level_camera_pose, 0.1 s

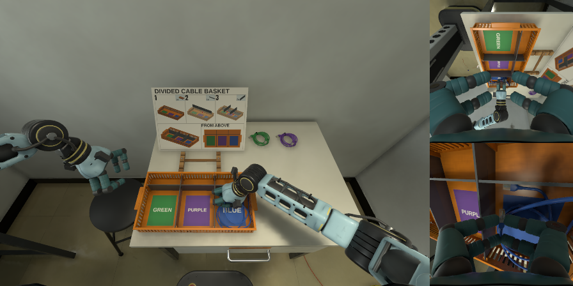R 32 710 269, -37 93 2, 93 37 4, 3, tips 19 -9 109, 19 10 108, -19 6 110, -19 -6 110. L -272 508 266, 42 91 0, 0 -1 100, 27, tips 19 22 109, 19 -22 109, -19 -22 109, -19 22 109. Base. Head 0 52. Camera 1515, 0 79 62, 100 0 0
R508678317463593502593537504003t500500500i500500500m500500500r500500500 L432627316542591500500499600027t500500500i500500500m500500500r500500500 B500500500 E500500

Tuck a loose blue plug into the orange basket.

R509680319459591504591541502000t500503498i500495497m500492495r500508494
